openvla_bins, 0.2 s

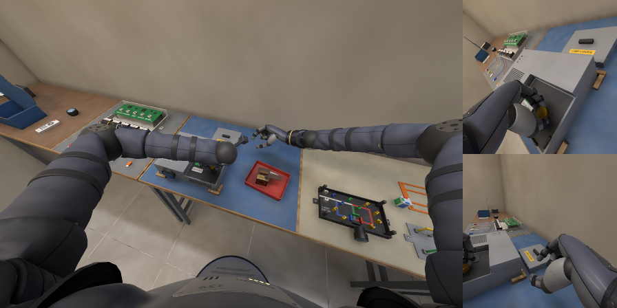R 112 -55 691, -71 46 53, -37 -89 27, 16, tips 15 25 125, 15 69 126, 7 43 74, -10 40 66, -21 39 60. L -78 57 660, 0 64 77, 69 56 -47, 17, tips 14 -31 124, 24 -63 126, 7 -62 125, -10 -43 55, -22 -42 51. Base. Head 4 50. Camera 631, 0 -64 -77

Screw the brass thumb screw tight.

128 128 128 128 128 128 43 128 128 128 128 128 128 128 128 128 128 128 128 128 128 128 128 130 130 128 128 128 5 128 128 128 128 128 128 128 128 128 128 128 128 128 128 128 128 128 128 128 128
